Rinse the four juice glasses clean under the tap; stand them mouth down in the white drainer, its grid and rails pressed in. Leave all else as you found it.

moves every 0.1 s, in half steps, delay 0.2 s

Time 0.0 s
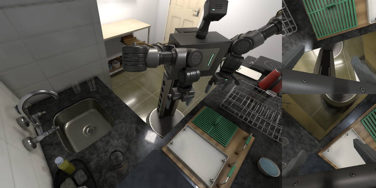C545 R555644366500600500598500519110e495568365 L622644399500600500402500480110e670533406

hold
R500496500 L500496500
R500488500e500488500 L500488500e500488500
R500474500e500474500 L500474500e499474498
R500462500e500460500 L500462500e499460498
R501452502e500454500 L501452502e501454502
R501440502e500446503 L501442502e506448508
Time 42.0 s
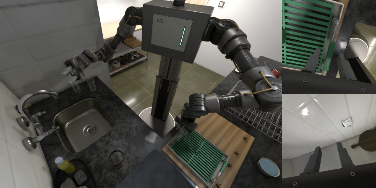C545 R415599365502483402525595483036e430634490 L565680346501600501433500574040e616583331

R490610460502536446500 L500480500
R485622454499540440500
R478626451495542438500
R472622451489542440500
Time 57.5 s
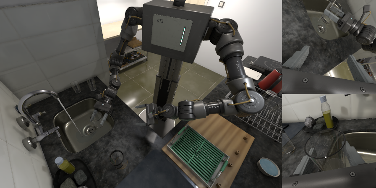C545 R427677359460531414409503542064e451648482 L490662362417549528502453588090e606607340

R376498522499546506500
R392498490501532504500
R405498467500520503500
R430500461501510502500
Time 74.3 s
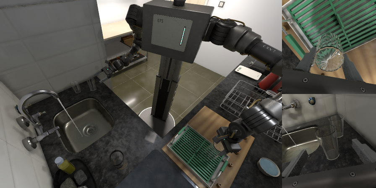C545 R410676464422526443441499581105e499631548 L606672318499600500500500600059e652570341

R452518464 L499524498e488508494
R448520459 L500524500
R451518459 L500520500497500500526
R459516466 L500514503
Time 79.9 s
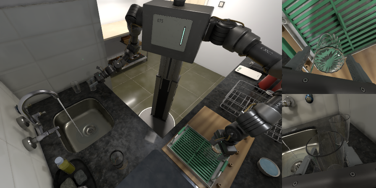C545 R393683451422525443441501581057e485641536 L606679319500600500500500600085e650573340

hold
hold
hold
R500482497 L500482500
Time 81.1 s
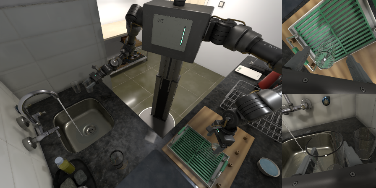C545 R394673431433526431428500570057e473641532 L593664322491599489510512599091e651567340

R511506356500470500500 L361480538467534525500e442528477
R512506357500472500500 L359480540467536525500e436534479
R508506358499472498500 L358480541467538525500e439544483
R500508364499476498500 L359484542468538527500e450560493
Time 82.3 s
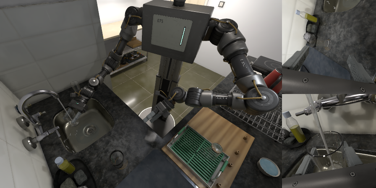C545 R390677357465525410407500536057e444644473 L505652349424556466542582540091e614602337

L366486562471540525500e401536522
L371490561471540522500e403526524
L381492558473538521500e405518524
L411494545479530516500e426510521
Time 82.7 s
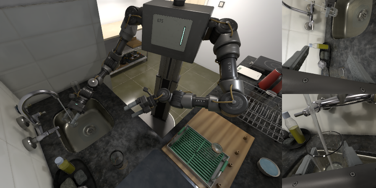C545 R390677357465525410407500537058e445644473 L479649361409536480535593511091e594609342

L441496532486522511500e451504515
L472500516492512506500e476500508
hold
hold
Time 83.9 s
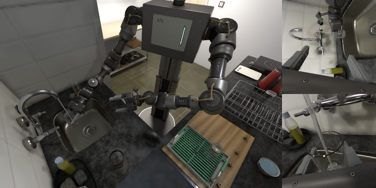C545 R390677357465525410407500537058e445644473 L462649369403525494525596493091e583610345

hold
hold
hold
hold
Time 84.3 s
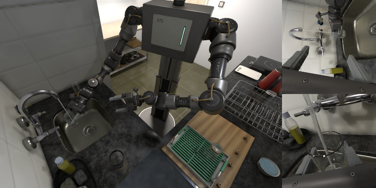C545 R390677357465525410407500537058e445644473 L462649369403525494525596493091e583610345

hold
hold
hold
hold
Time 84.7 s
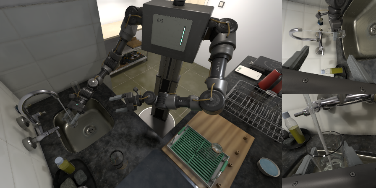C545 R390677357465525410407500537058e445644473 L462649369403525494525596493091e583610345

hold
hold
hold
hold
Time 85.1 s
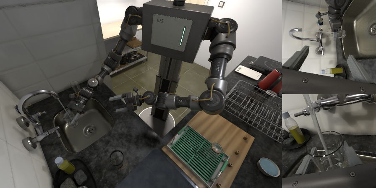C545 R390677357465525410407500537058e445644473 L462649369403525494525596493091e583610345

hold
hold
hold
hold
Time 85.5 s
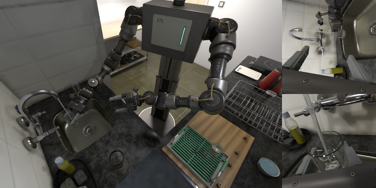C545 R390677357465525410407500537058e445644473 L462649369403525494525596493091e583610345

hold
hold
hold
hold
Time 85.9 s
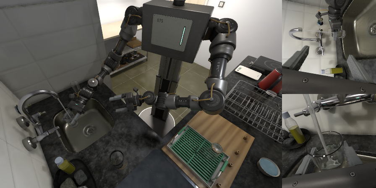C545 R390677357465525410407500537058e445644473 L462649369403525494525596493091e583610345

hold
hold
hold
hold
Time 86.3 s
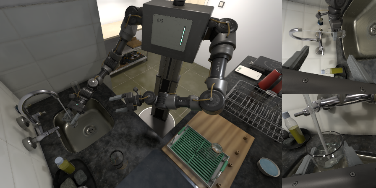C545 R390677357465525410407500537058e445644473 L462649369403525494525596493091e583610345

hold
hold
hold
hold
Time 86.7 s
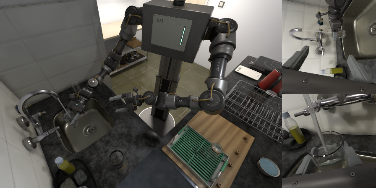C545 R390677357465525410407500537058e445644473 L462649369403525494525596493091e583610345

hold
hold
hold
hold
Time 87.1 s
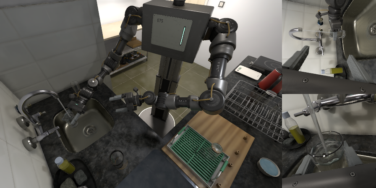C545 R390677357465525410407500537058e445644473 L462649369403525494525596493091e583610345

hold
hold
hold
hold
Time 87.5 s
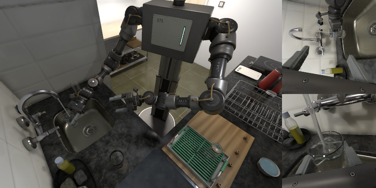C545 R390677357465525410407500537058e445644473 L462649369403525494525596493091e583610345

hold
hold
hold
hold
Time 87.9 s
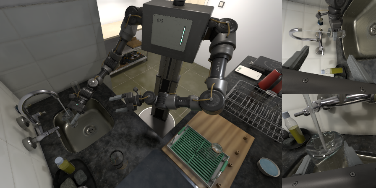C545 R390677357465525410407500537058e445644473 L462649369403525494525596493091e583610345

hold
hold
hold
hold
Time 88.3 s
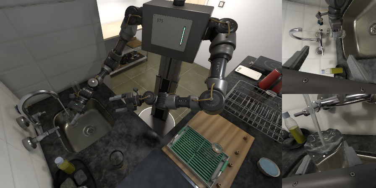C545 R390677357465525410407500537058e445644473 L462649369403525494525596493091e583610345

hold
hold
hold
hold
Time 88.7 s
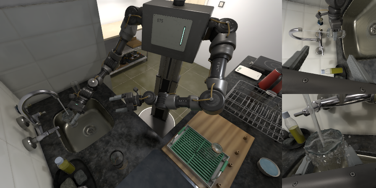C545 R390677357465525410407500537058e445644473 L462649369403525494525596493091e583610345

hold
hold
R507496510496498491500
R514496522493496478500
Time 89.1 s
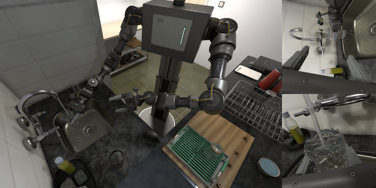C545 R390677357465525410407500537058e445644473 L462649369403525494525596493091e583610345

R524498542487494460500
R530498553483494445500 L501498502
R528498549479496433500e508508540
R522496536480498425500e506506521
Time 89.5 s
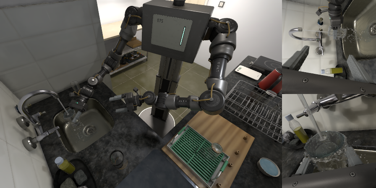C545 R392677360470526408407515534058e444644478 L462649369403525494525596493091e583610345

R517498519482498421500
R513498507485500421500
R508498501485500421500
R508496501486500420500
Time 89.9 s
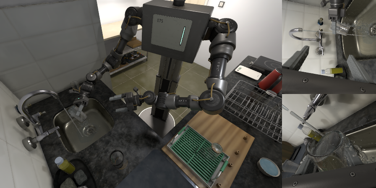C545 R397676368485524404426561527058e445645483 L462648369403525494525596493091e583611345

R507494502486500420500
R508494504486500420500
R508494501485500421500
R508496501485500421500e493492465
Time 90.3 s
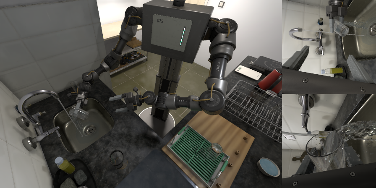C545 R398676369497519402470593519058e443644479 L462648369403525494525596493091e583611345

R507494502486500423500
R507494502489500426500
R504496502491500442500
R504496502494500459500
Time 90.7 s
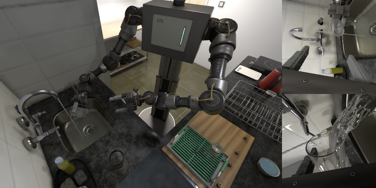C545 R400675369505508400524597509058e441642473 L462648369403525494525596493091e583611345

R501498502497500480500
hold
hold
R501500502
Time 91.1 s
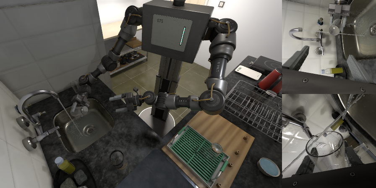C545 R400675369506501400552585504057e440641469 L462648369403525494525596493091e583611345

hold
hold
hold
hold
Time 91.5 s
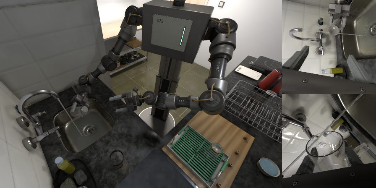C545 R400675369506501400552585504057e440641470 L462648369403525494525596493091e583611345

hold
hold
hold
R516492498500496510500
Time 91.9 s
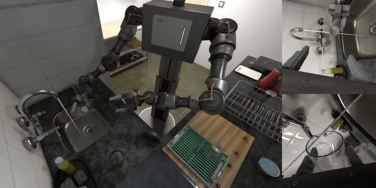C545 R400675369506501400552585504057e440641470 L462648369403525494525596493091e583611345

R535484493501490522500
R567470489504480535500
R592458485507470545500e527518522
R611448481508466544500e528518517
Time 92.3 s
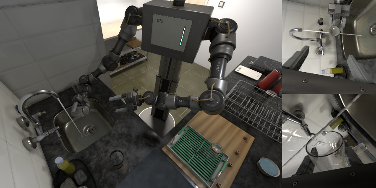C545 R404673368510503401543590507057e443643472 L462648369403525494525596493091e583611345

R615444480510468530500e526514508
R613444479515474506500
R607446481517480489500
R593456487515488486500
